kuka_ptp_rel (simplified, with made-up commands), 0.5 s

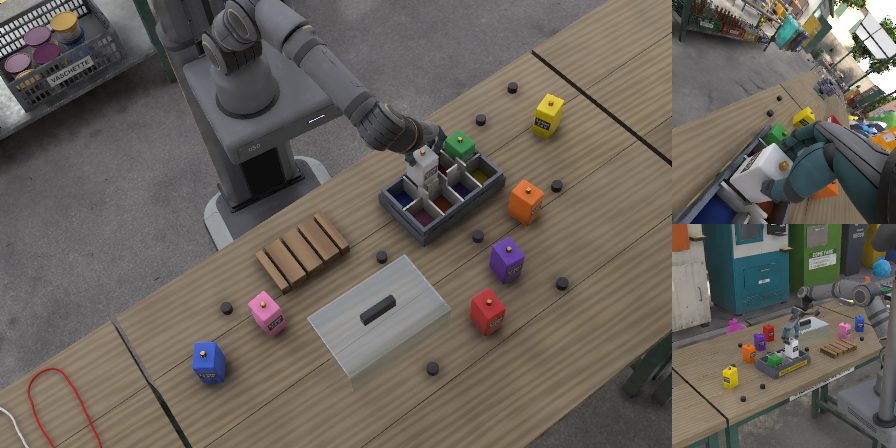R joints -9 31 7 78 35 72 -97, 481 212 132, -1 -1 -100, -19 98 -1, 35, tips 13 15 105, 20 63 105, 5 63 106. Torso joints 522. Base. Camera 1204 -217 1285, -50 16 -85, 46 88 -10

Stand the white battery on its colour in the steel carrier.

PTP_REL {A1 0.58, A2 2.86, A3 0.69, A4 3.25, A5 0.68, A6 -4.98, A7 -3.71}
GRIP(20.3)
